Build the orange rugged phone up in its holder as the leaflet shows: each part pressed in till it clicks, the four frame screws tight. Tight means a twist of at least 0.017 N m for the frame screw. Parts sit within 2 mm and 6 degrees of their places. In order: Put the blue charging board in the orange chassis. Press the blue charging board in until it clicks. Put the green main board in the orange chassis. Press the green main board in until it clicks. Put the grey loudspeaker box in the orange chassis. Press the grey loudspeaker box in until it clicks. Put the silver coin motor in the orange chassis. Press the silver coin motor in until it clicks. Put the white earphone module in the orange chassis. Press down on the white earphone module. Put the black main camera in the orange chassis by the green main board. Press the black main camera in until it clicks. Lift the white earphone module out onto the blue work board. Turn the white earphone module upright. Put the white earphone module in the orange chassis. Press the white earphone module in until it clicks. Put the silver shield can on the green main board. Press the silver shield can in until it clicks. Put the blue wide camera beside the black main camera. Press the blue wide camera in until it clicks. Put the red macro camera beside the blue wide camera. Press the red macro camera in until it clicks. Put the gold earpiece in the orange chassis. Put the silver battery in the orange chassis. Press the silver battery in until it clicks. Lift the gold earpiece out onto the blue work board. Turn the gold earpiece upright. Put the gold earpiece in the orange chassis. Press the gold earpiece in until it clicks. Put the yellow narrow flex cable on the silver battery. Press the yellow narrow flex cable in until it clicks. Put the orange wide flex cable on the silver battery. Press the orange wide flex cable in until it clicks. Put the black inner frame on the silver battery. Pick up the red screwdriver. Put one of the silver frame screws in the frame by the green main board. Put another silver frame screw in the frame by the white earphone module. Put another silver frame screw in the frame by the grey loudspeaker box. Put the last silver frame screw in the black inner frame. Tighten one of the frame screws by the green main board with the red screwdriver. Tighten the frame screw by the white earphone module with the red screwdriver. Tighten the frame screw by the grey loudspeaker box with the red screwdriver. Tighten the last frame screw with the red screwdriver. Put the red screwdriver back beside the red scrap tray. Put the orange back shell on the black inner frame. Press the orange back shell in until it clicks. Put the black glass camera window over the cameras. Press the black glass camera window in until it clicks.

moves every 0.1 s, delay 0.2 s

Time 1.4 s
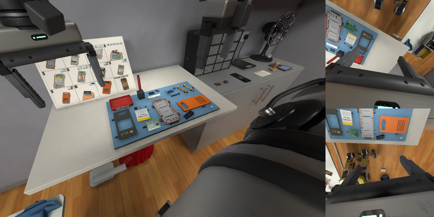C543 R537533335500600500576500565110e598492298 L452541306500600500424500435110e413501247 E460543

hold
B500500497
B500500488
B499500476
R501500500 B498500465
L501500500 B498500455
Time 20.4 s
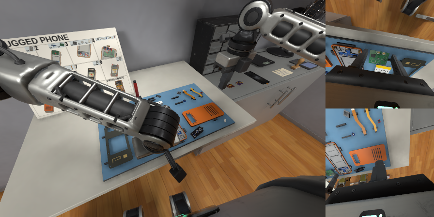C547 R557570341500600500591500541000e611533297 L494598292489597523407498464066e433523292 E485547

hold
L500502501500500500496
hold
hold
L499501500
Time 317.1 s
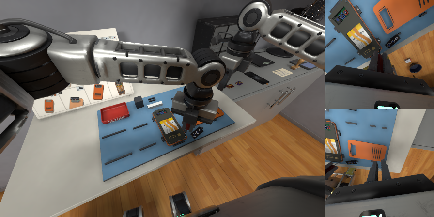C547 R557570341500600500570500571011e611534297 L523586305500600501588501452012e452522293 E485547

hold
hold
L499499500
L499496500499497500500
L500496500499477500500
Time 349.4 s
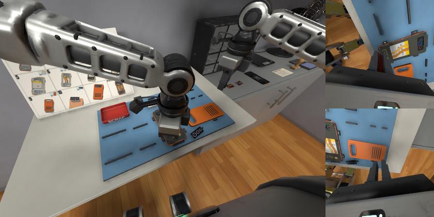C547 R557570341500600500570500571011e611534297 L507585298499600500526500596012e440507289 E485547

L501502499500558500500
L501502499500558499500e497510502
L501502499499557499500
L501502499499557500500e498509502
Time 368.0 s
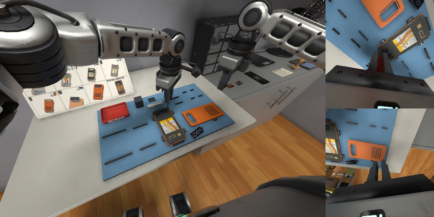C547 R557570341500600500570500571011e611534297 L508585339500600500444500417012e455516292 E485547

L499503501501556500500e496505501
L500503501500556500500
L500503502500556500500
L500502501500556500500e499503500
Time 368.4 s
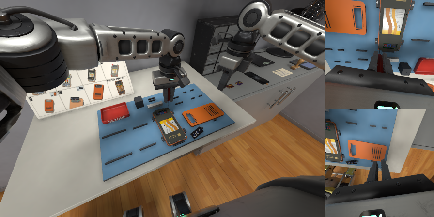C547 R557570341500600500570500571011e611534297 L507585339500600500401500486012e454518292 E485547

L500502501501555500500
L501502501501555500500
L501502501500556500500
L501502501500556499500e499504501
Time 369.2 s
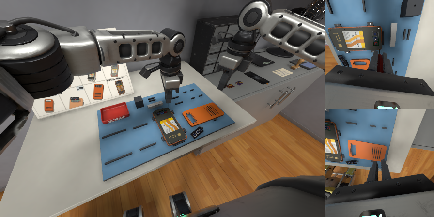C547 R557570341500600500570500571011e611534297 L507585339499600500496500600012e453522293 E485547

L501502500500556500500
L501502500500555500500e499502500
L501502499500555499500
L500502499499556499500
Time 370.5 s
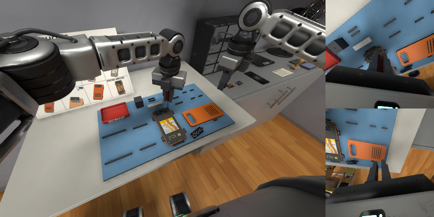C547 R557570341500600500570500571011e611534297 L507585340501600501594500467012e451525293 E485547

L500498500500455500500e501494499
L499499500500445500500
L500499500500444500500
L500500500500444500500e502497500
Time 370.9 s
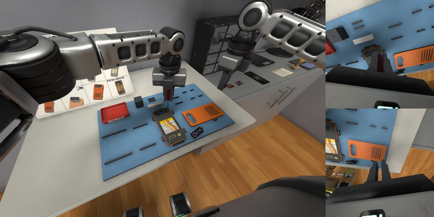C547 R557570341500600500570500571011e611534297 L507584339500600500600500501012e452524293 E485547

L500500500500444500500
L500500500500443500500
L500500500500443500500e502497500
L500500500500444500500
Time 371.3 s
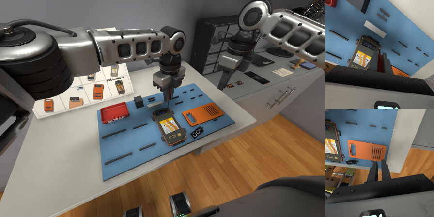C547 R557570341500600500570500571011e611534297 L507584339500600500565500576012e452522293 E485547

L500500500500444500500e502494499
L500500500500443500500
L500499500500443500500
L500500499500444499500e500495500
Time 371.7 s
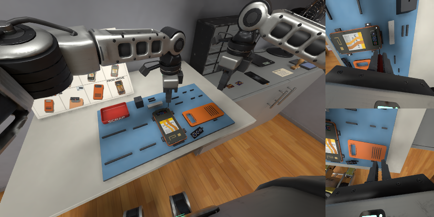C547 R557570341500600500570500571011e611534297 L507584339500600500485500599012e453521293 E485547

L500500500500444499500
L500500501500444500500
L500500500500444500500e502495499
L500500500500443500500
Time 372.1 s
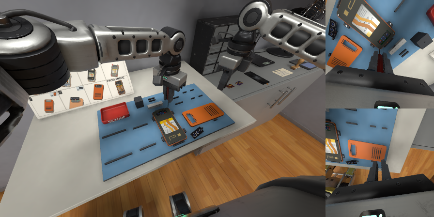C547 R557570341500600500570500571011e611534297 L507584339500600500416500554012e453519293 E485547

L500500500500443500500e503495499
L500500500500444500500
L500499500500444500500e502493498
L500500499500443499500
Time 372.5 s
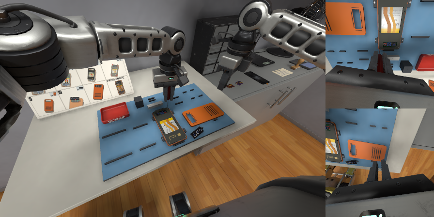C547 R557570341500600500570500571011e611534297 L507584339500600500404500471012e454517292 E485547

L500500500500447499500
L499503501500468500500e502497499
L500506500500493500500
L501505500500522500500
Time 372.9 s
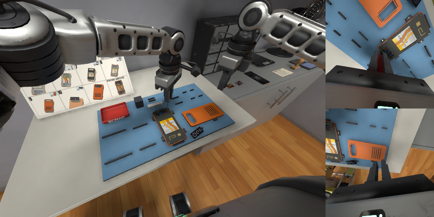C547 R557570341500600500570500571011e611534297 L507584339501600500457500410012e455515292 E485547

L501503500500545500500
L500503500500555500500e498506502
L500503500500557500500
L500503500500558500500
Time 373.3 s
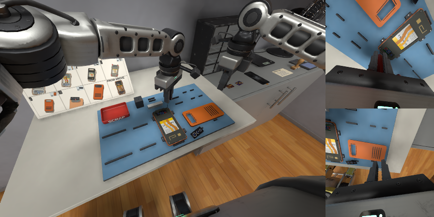C547 R557570341500600500570500571011e611534297 L507585340500600500436500423012e455516292 E485547

L500503500499558500500e499507501
L500503500500557500500
L500503500500557500500
L499503500500558500500e499504501
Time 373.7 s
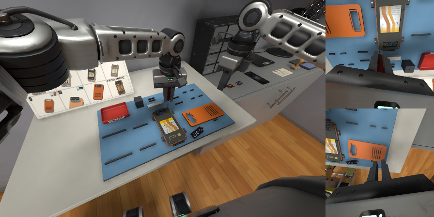C547 R557570341500600500570500571011e611534297 L507585339500600500400500497012e454518292 E485547

L499503500500558500500
L499503500501558501500
L499503501500557501500
L499503501500557500500e499505501
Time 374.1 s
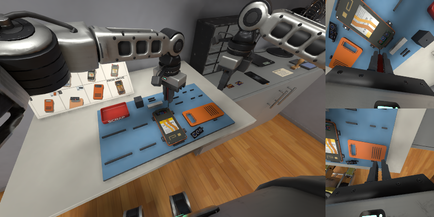C547 R557570341500600500570500571011e611534297 L507585339501600500432501574012e453520293 E485547

L499503501500558500500
L500503501501558500500
L500503501501557500500e500503501
L500503501500557500500
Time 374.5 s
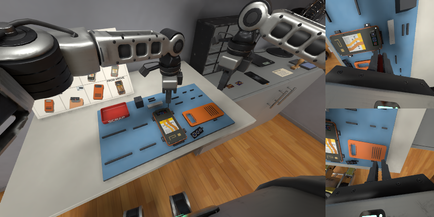C547 R557570341500600500570500571011e611534297 L507585339500600499512500599012e453522293 E485547

L500503501500558500500
L500503501501558500500e497504500
L500503501501558500500
L500503500500558500500e499501500
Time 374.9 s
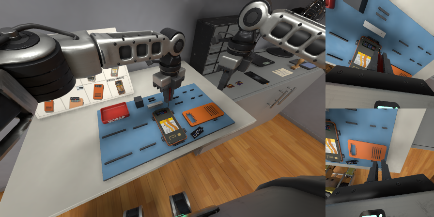C547 R557570341500600500570500571011e611534297 L507585339500600499582501557012e453524293 E485547

L500503500500553500500
L500503499500533500500
L500503500499512500500
hold
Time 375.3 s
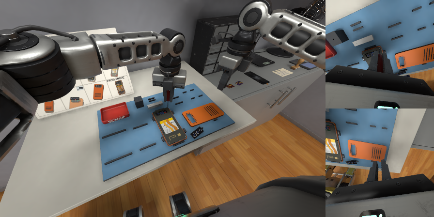C547 R557570341500600500570500571011e611534297 L507585339500600501597500477012e452524293 E485547

hold
L500499499
L500496499500497500500
L500496500500477500500
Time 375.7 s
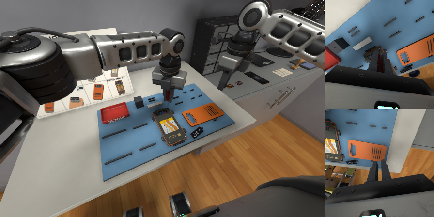C547 R557570341500600500570500571011e611534297 L507585340500600500594500467012e452525293 E485547

L500498500500455500500
L500500500500445500500e502496500
L500500500500444500500
L500499500500444500500
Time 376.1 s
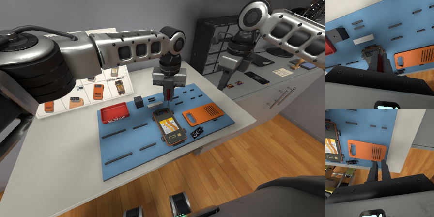C547 R557570341500600500570500571011e611534297 L507584339500600500600500501012e452524293 E485547

L500500500500443500500e501495499
L500500500500443500500
L500499500500444500500
L499500500500444500500e500495499
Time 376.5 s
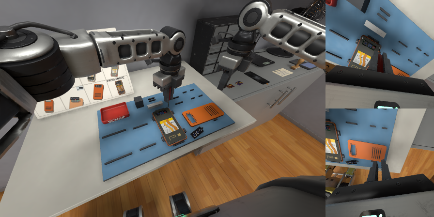C547 R557570341500600500570500571011e611534297 L507584339500600500565500576012e453522293 E485547

L499500500500443500500
L501500500500443500500
L501500500500444500500e501495498
L500500500500444500500
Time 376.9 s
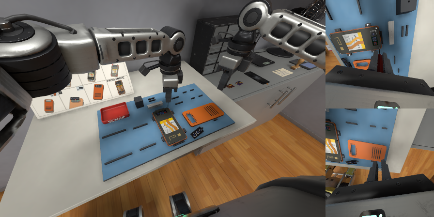C547 R557570341500600500570500571011e611534297 L507584339500600500485500599012e453521293 E485547

L500500500500444500500
L500500500500444499500e500494499
L500500500500443500500
L500499500500443500500
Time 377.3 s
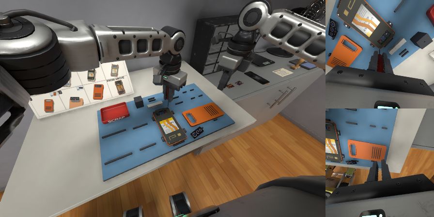C547 R557570341500600500570500571011e611534297 L507584339500600500416500554012e454519292 E485547

L500500500500444500500e502495499
L499500500500444500500
L500500500500444500500
L500500500500443500500e502494498
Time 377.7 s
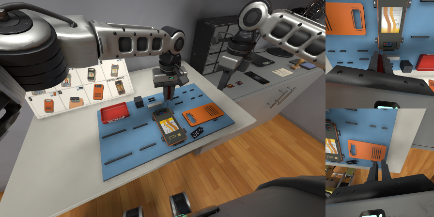C547 R557570341500600500570500571011e611534297 L507584339500600500404500471012e454517292 E485547

L500500500500447500500
L500503500500467500500
L500506500500493500500
L500505500500522500500e500502500
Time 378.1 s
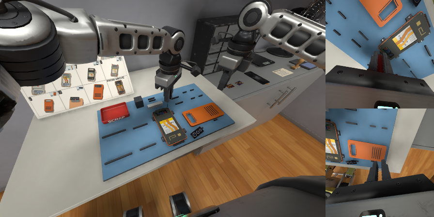C547 R557570341500600500570500571011e611534297 L507584339500600500457500410012e455515291 E485547

L500503500501545500500e498503501
L500502501501555500500
L499502501500557500500
L499502501500557500500e498504501
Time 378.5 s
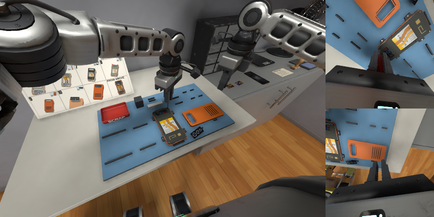C547 R557570341500600500570500571011e611534297 L507585339500600500436500423012e455515292 E485547

L500502501500557500500
L500502501501557500500
L500502501501557500500
L500501501500557500500e500504501
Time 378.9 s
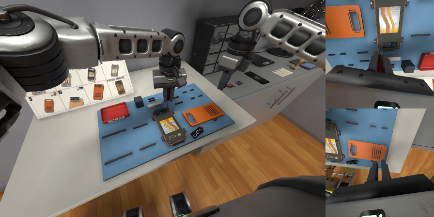C547 R557570341500600500570500571011e611534297 L507585339500600499400500498012e454518292 E485547

L501501501500556500500
L501501501500556499500
L501501501500557499500e499504501
L501501501500557500500
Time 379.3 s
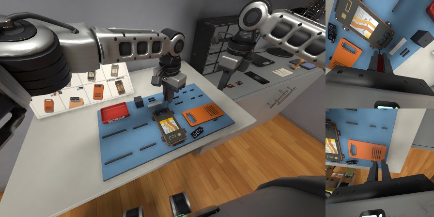C547 R557570341500600500570500571011e611534297 L507585339499600499433500574012e453520293 E485547

L501501500501557500500
L501501500500556499500e498502500
L501501500500556499500
L501501500500557500500
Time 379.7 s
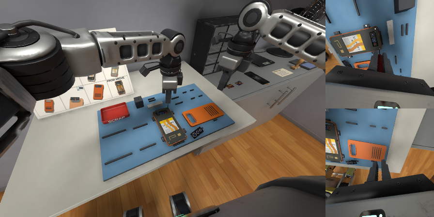C547 R557570341500600500570500571011e611534297 L507586339499600500513500599012e453523293 E485547

L501501499500557500500e499504501
L500501499499556500500
L500501499499556500500
L500501499499557500500e500501500
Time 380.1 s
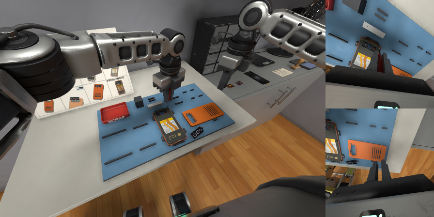C547 R557570341500600500570500571011e611534297 L507585339499600501583500556012e452524293 E485547

L500501499499553500500
L500501499500533500500
hold
hold
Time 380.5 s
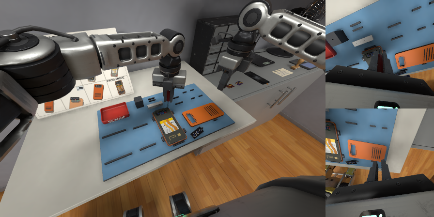C547 R557570341500600500570500571011e611534297 L507585340500600501597500476012e452525293 E485547

L500501500499500500500
hold
hold
L500498499
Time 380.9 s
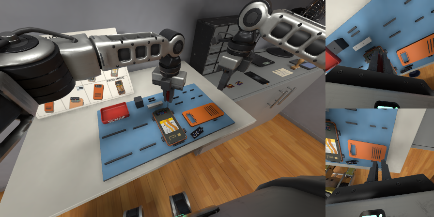C547 R557570341500600500570500571011e611534297 L507585340500600501594500466012e452525293 E485547

L500496499500495500500
L500496500500476500500
L500498500499455500500e503497500
L500499500499445500500
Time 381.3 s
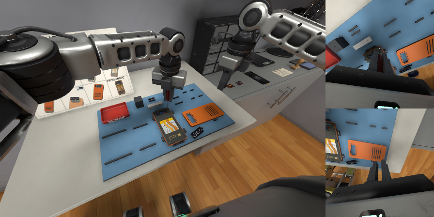C547 R557570341500600500570500571011e611534297 L507585339500600501596500473012e452524293 E485547

L500500500500444500500
L500500500500444500500e500495499
L499500500500443500500
L500500500500443501500
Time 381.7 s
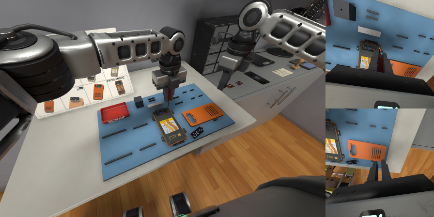C547 R557570341500600500570500571011e611534297 L507584339500600500586500551012e452524293 E485547

L500500500500444500500e501495499
L500500500500444500500
L499499500500444500500
L500500500499444500500e502496499
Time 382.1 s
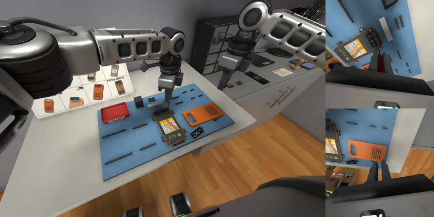C547 R557570341500600500570500571011e611534297 L507584339500600500517500598012e453522293 E485547

L500500501500443500500
L500500500500443500500
L500500499500444500500e501495499
L500500500500444500500
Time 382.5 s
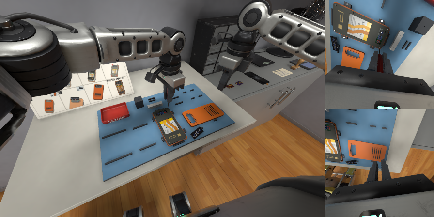C547 R557570341500600500570500571011e611534297 L507584339500600500437500577012e453520293 E485547

L501499500500443500500
L500500500500443500500e503494499
L500500500500444500500
L500500500500444499500
